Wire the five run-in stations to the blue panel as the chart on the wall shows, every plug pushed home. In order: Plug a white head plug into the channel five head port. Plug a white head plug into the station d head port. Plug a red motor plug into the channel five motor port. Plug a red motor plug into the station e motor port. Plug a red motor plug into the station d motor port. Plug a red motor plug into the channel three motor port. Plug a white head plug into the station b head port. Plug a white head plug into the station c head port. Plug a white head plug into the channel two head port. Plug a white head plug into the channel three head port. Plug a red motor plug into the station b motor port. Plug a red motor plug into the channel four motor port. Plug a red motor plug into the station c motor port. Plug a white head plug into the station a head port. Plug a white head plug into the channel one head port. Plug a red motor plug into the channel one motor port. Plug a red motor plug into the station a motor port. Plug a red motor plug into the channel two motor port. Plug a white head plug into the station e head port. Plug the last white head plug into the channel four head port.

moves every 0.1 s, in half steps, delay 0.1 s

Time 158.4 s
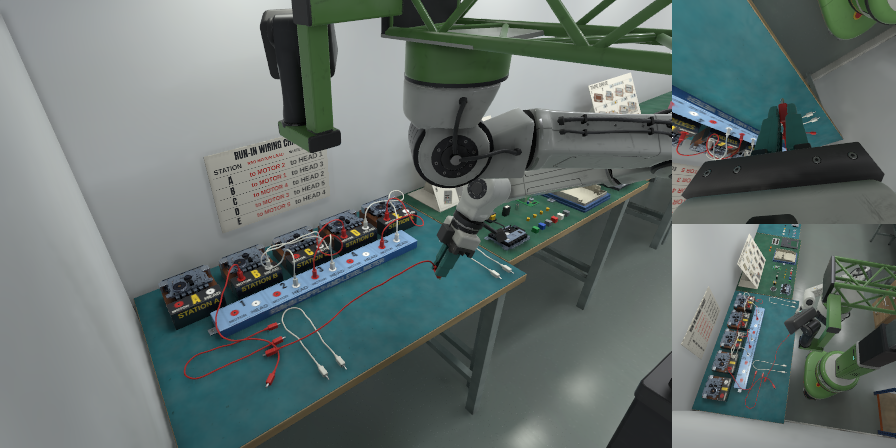C532 R548654444461592495512500401012e631566407

R418500601500514513500
R418500601500514513500
R418500601502514512500
R418500601502514512500e456552582
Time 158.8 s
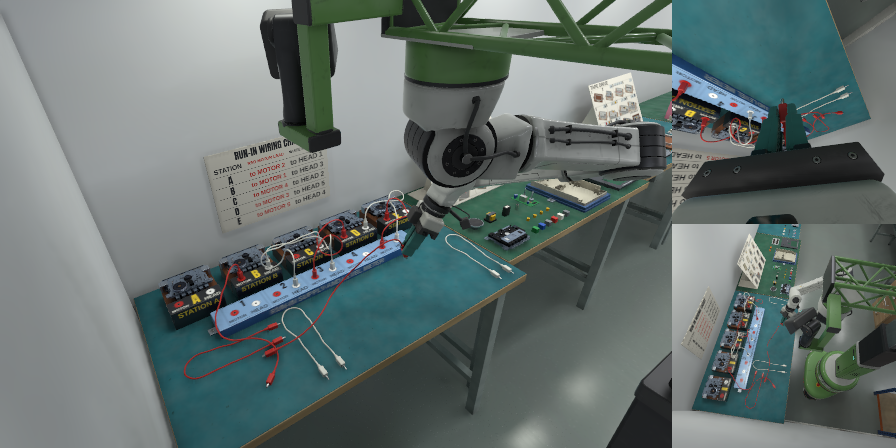C532 R530654466452588498502499400012e624577428

R420500600502514512500
R420500600503514514500
R421504599503514514500
R431516589502514512500
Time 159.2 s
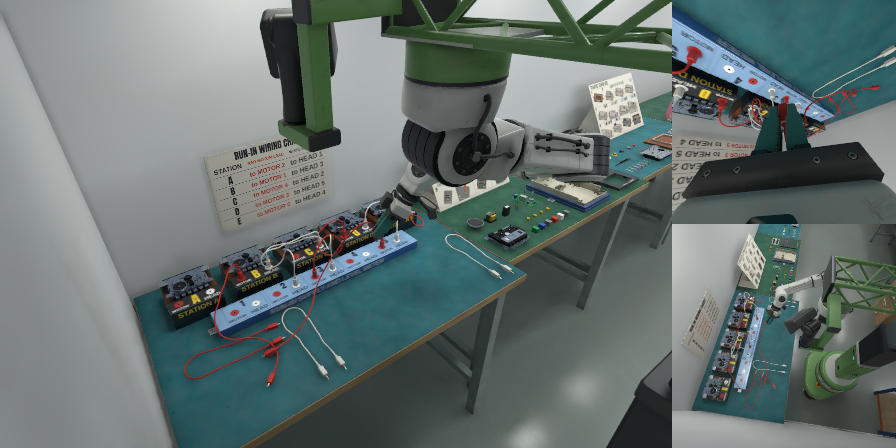C532 R513654487444583504492500400012e612587445

R442536575502514512500
R460568553505514513500
R478596532504514511500
R488606515503512509500
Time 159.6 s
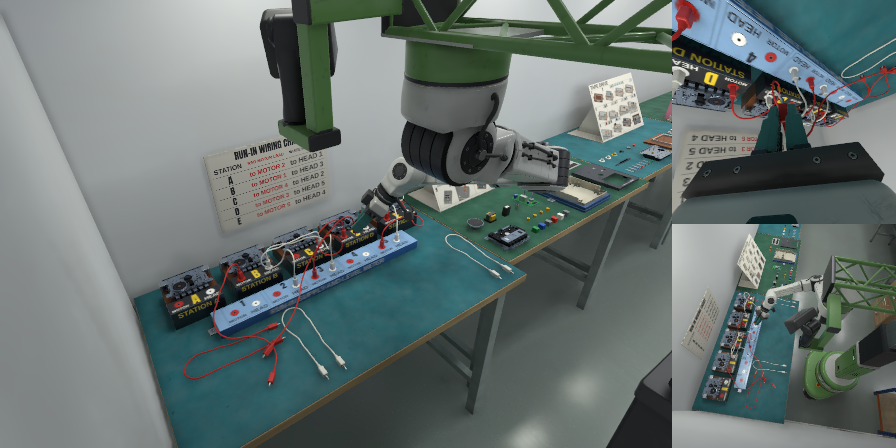C532 R501665501437577511483499401012e602601448

R492598507503510508500
R493576505e471558472
R492552503503504501500e476538486
R494528502e485518495
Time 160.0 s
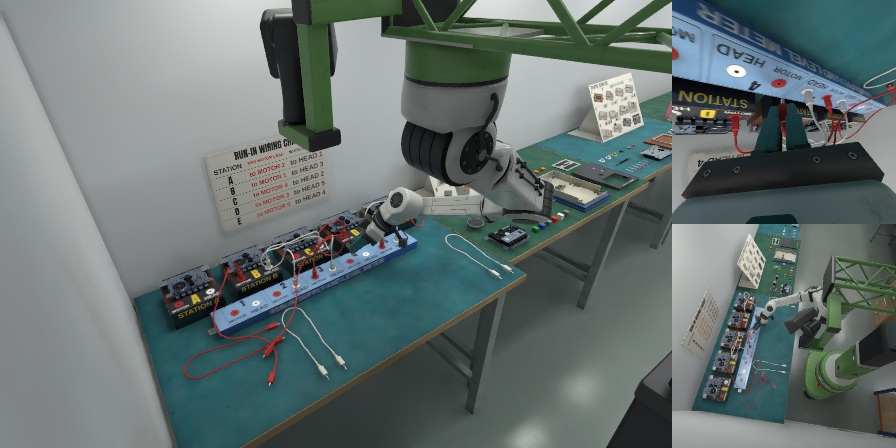C532 R499683503434574515477500403012e596613443

R498514501
hold
hold
hold
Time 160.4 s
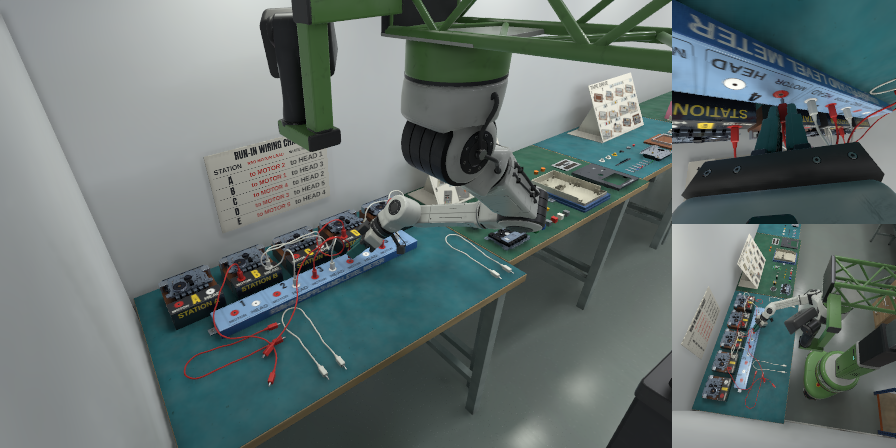C532 R498686503435574516476500403012e595614442

R500500500
hold
hold
hold
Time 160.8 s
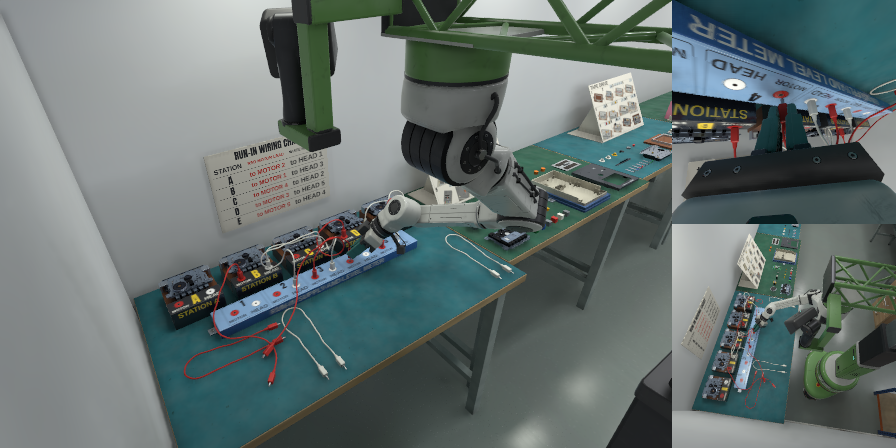C532 R498686503435574516476500403012e595614442

R500504500
R498510501
R498516501
R498520501
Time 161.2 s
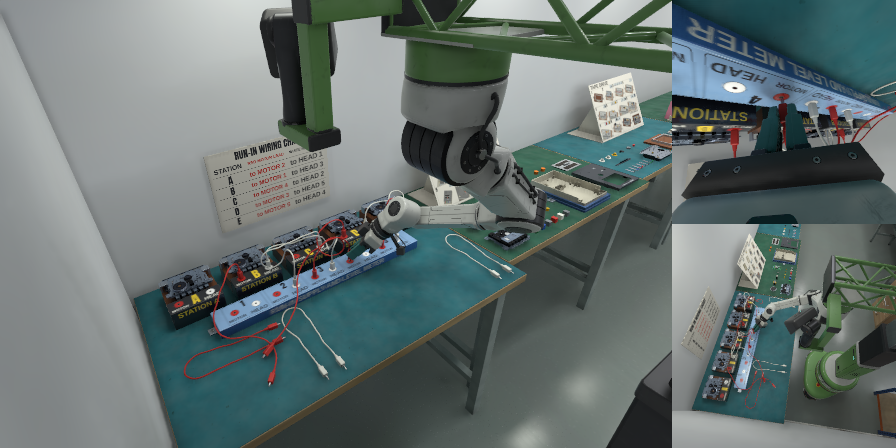C532 R498688503434574516476501403012e594615442

R497524499499500496500
R497526499498500494500
R497522499
hold
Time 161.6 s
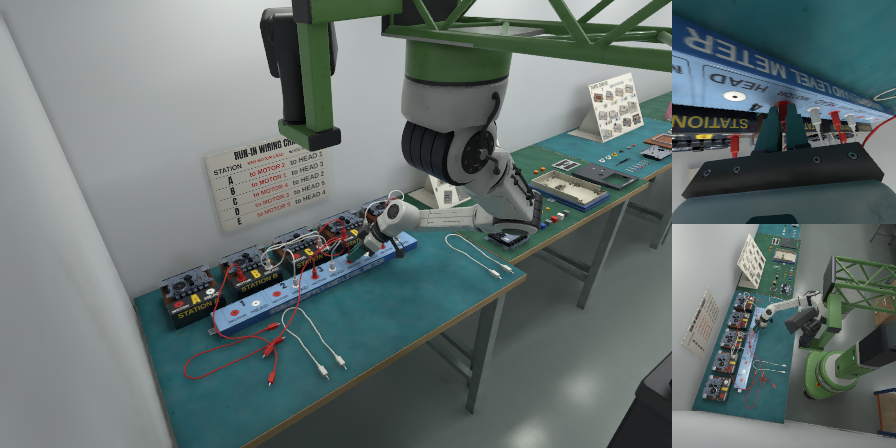C532 R498690504435574516476500403012e593616442

R499508498499500498500
R502504499500500500500
R501502497
hold
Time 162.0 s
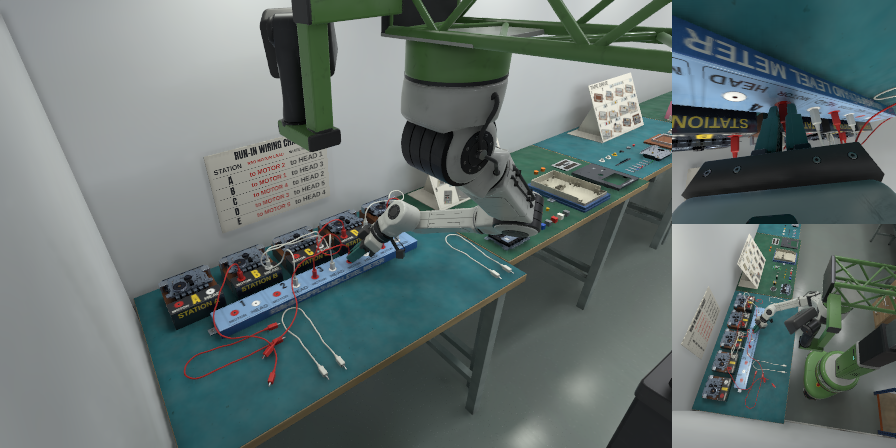C532 R498690504434574517476500403012e593617442

hold
R499502498499498498514
hold
hold
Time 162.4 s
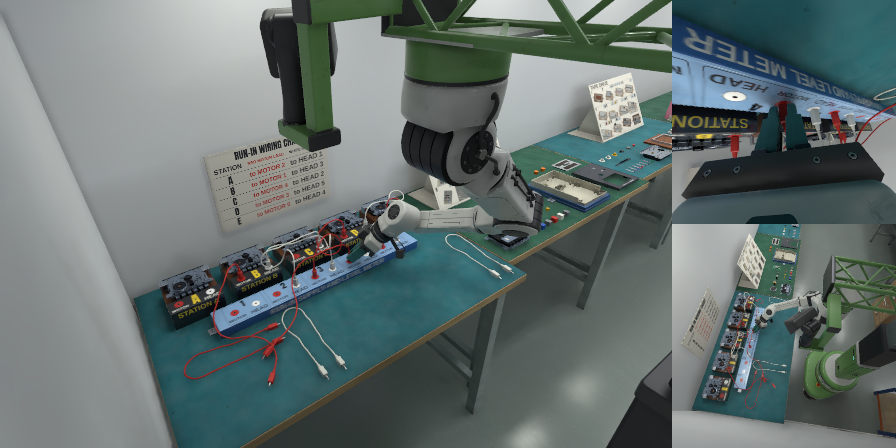C532 R498690504435574516477501403012e593616442

hold
hold
R500500500
hold
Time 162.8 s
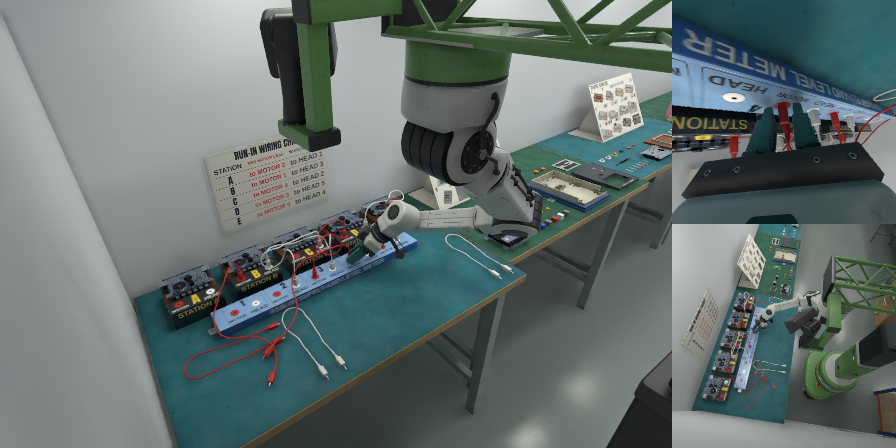C532 R498690503435574516477500403026e593616442

hold
R502496499
R506492498
R518480496
R531462493
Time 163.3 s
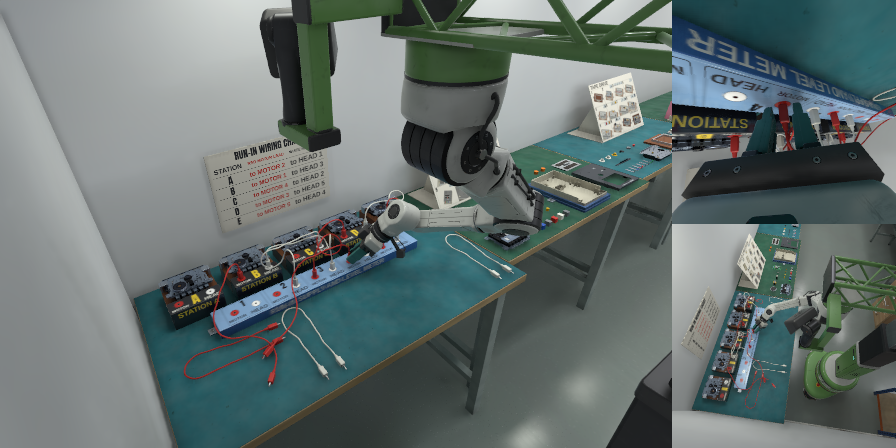C532 R499689503435574516477500403026e595615442

R545444490
R557430486
R562424484498500501500
R561422482e555456463
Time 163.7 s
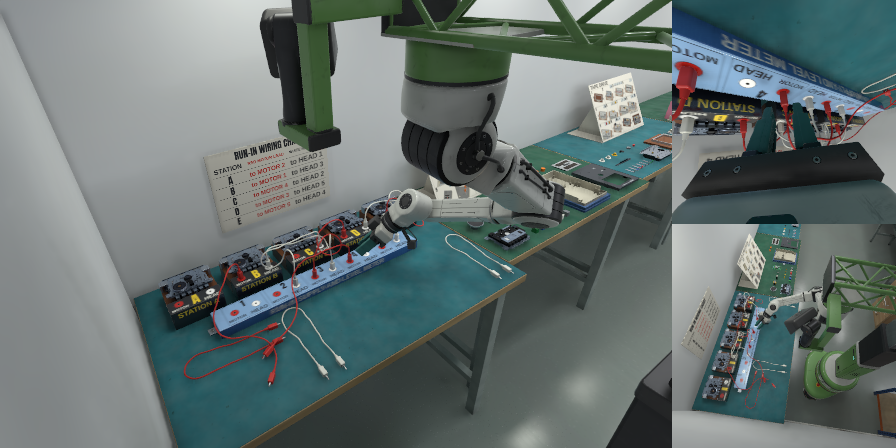C532 R509677501435574516476501403026e606605437

R545430473498498494500e547450476
R522442460497494486500e535434508
R487458441495488474500e516420549
R455476418491482463500e483420594
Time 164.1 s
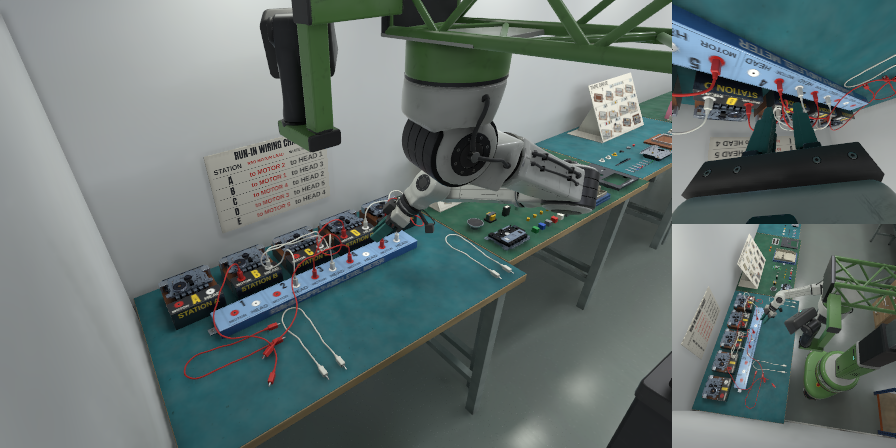C532 R517663494440579513479501402026e614592438

R433488405492480454500e447436622
R425494400495480451500e413476623
R426494404497476452500e390528602
R430496408499470456500e374572574
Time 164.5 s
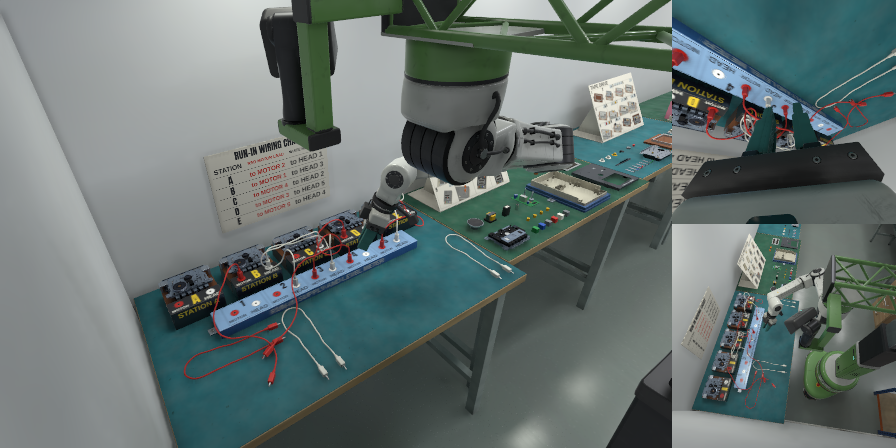C532 R503660474468595502494500400026e598587461

R439496422501458463500e381592542
R452500439503440473500e402576523
R466504453503426484500e424526530
R472506464503418490500e439486542
